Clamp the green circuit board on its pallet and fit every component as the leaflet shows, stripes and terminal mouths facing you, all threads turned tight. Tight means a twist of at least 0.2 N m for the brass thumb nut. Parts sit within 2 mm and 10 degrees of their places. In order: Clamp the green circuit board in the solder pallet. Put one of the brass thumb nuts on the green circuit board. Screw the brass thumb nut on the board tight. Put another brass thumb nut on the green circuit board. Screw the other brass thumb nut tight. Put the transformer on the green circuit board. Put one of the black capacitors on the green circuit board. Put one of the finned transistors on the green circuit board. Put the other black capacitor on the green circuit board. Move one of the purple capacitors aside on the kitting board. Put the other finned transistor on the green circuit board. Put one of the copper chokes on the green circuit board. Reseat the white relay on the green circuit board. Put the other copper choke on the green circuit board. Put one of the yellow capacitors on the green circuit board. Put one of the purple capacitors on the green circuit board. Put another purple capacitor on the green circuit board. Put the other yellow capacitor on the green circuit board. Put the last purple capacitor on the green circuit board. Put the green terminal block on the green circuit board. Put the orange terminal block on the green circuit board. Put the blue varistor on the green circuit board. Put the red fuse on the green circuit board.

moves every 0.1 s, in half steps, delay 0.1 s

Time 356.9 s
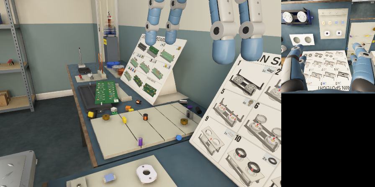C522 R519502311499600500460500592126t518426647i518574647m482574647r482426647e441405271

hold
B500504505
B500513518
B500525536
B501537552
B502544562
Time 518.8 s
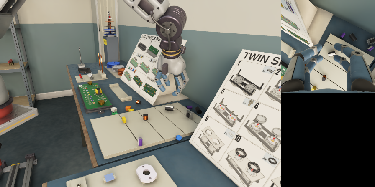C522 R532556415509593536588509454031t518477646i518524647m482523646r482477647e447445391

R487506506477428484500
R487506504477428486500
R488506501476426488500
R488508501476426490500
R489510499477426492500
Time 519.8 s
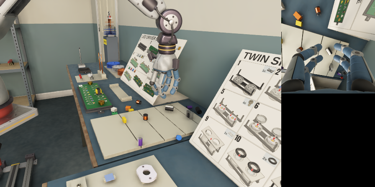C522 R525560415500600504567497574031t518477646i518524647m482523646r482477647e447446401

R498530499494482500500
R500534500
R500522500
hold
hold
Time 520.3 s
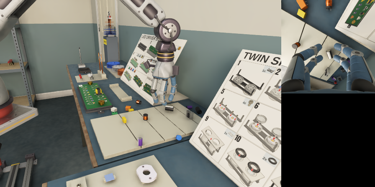C522 R525567414500600500558500582031t518477646i518524647m482523646r482477647e449449402

hold
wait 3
R500500500500488500500
R500500500501478502500
R499500498501472502500
R499502496500470500500
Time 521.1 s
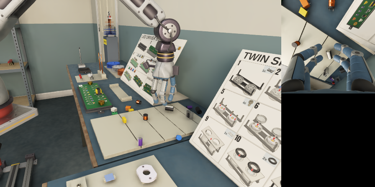C522 R525567414499600500549500587031t518477646i518524647m482523646r482477647e449449402

R499502498500474500500
R500504500500482500500
hold
hold
hold
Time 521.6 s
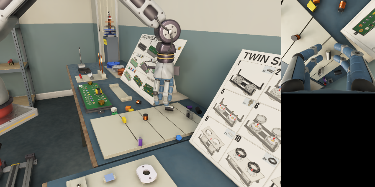C522 R525567414499600500534500594031t518477646i518524647m482523646r482477647e450449402

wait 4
R499510498
R499520498
R500526500
R501524502
R500520500
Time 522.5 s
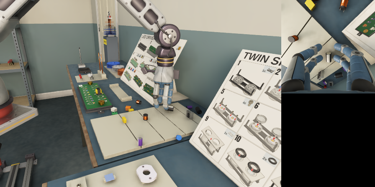C522 R525572414499600500534500594031t518477646i518524647m482523646r482477647e451451402

R500514500
R500508500
R500506500
hold
hold
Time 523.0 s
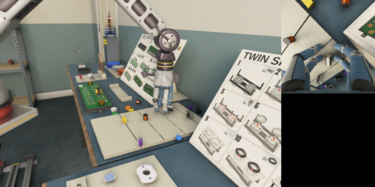C522 R525575413499600500534500594031t518477646i518524647m482523646r482477647e452452402

hold
Rm500490499r500509500
Rr500510499
Rm500490499r500511498
Rm500490498r500511497
Rm500490498r500512496
Rm500489497
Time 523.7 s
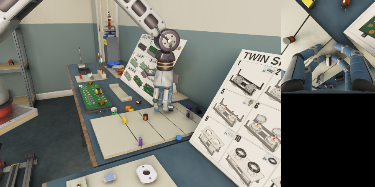C522 R525574413499600500534500594031t518477646i518524647m482515646r482485646e452452402

hold
hold
hold
R499478498
R495456495502502501500
R484448480517516508500
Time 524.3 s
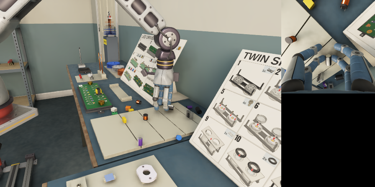C522 R524570413499600501535499594031t518477646i518524647m482515647r482485646e450450401

R473458464534532517500
R468472453546542522500
R467488455553544525500
R468496455555544524500
R473498458557544523500
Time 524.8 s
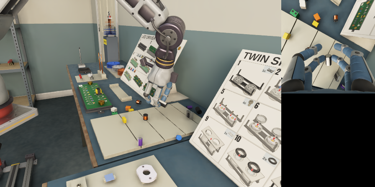C522 R516563404488590542567476570031t518477646i518524647m482515647r482485646e449448383

R474500460558544521500
R474502462559544517500
R474500462558544513500
R475502463558544513500
R473504464555546511500
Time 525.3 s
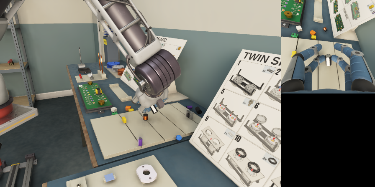C522 R510562395503555584591464520031t518477646i518524647m482515647r482485646e450455362

R474506466555548511500
R472504466553552510500
R470506467550554509500
R466506468548554507500
R466506468544556508500
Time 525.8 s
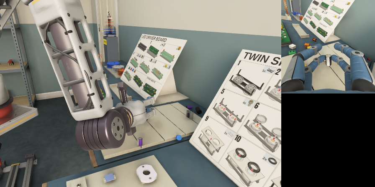C522 R504562386543514589589477461031t518477646i518524647m482515647r482485646e449464345

R466506468538554508500
R467508470531550508500
R470508473523544508500
R471508477517538508500
R475508478510526507500
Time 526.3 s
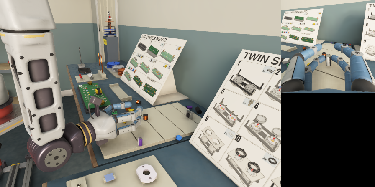C522 R497563378575499566566497425031t518477646i518524647m482515647r482485646e448469338

R480508481505516505500
R488504489502508501500
hold
hold
hold
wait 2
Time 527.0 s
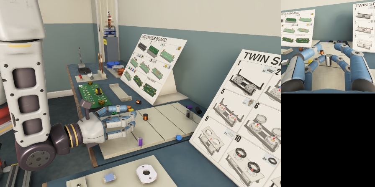C522 R494564375582499558558501418031t518477646i518524647m482515647r482485646e447470335

hold
R500504500
R498508501502500501500
R501510502
R502508501500502500500
R502508501
R501506502500500500500
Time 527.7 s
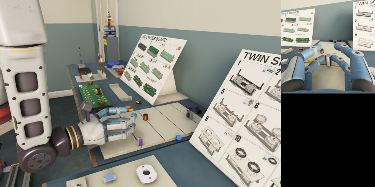C522 R494566375582499557557502418031t518477646i518524647m482515647r482485646e448473334

R500506500
R500508500
R500510500
hold
R500498500
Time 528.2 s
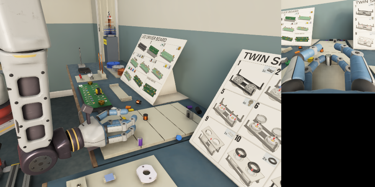C522 R494568375582499557557502418031t518477646i518524647m482515647r482485646e449474334

R500498500
hold
hold
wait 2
Rm500507500r500492500
Rm500508500r500493499
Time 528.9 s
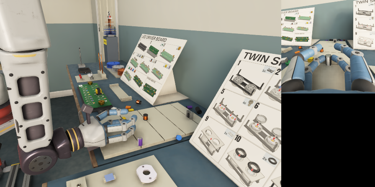C522 R494568375582499557557502418031t518477646i518524647m482515647r482485646e449474334

Rm500507499r500494498
Rm500504500r500495500
Rm500501500r500498501
Rm500499500r500500501
hold
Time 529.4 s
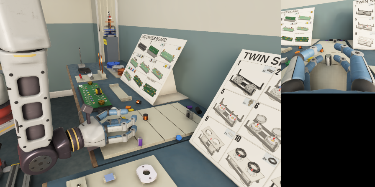C522 R494568375582499557557502418031t518477646i518524647m482522647r482478647e449474334

Rr500501501
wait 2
R499486498501492502500t500501500i500498500
R501474498501482504500
R503474495496462507500
R504484493487444514500
R504486486474438520500
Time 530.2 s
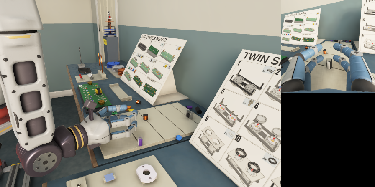C522 R494563375565505576576504435028t518478646i518522647m482522647r482478647e443466334

R506486486462440521500
R507484488452444522500
R507484490446448524500
R506484492440454521500
R507486496435458521500
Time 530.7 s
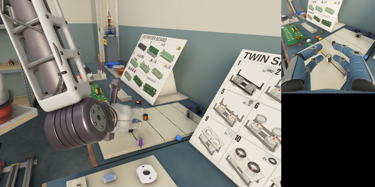C522 R494561372517550585598503478028t518478646i518522647m482522647r482478647e439450347

R506486498433462519500
R506488500432466515500
R507488502430468510500
R506490507429470506500
R504490507427472500500
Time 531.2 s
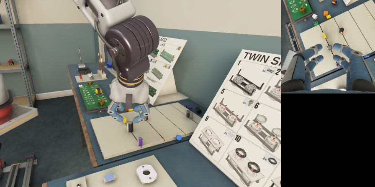C522 R495559371489591539599510505028t518478646i518522647m482522647r482478647e435438368

R503492510427470494500
R501494512430468487500
R501496512434468481500
R499498511446468478500
R498502509459470479500
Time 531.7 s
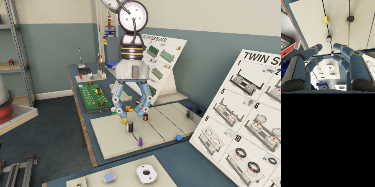C522 R496557371501598479596505529028t518478646i518522647m482522647r482478647e428430387

R498508507472474481500
R497518505484480486500
R496528501491490492500
R498532501
R500522500
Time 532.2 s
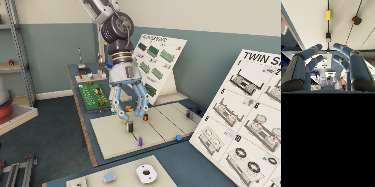C522 R496562372516593466591500542028t518478646i518522647m482522647r482478647e427430392

R500508500500500500500
hold
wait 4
R499512498503500503500
R499524498505498505500
R500528500
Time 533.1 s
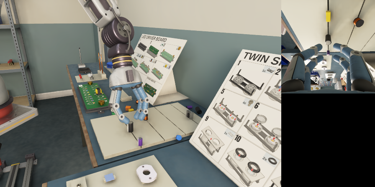C522 R496565372515593467591501542028t518478646i518522647m482522647r482478647e430431391

R501524502502500501500
R500520500
R502514499
R500508500
R500504500
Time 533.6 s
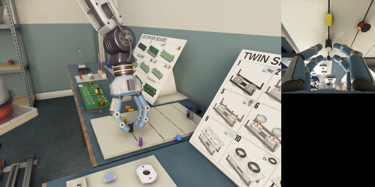C522 R496570372514594469591501542028t518478646i518522647m482522647r482478647e433434391

R500502500
hold
R500500500
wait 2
Rt500503500i500496500m500497500r500504500
Rt500507500i500494500m500495500r500506500
Rr500506500
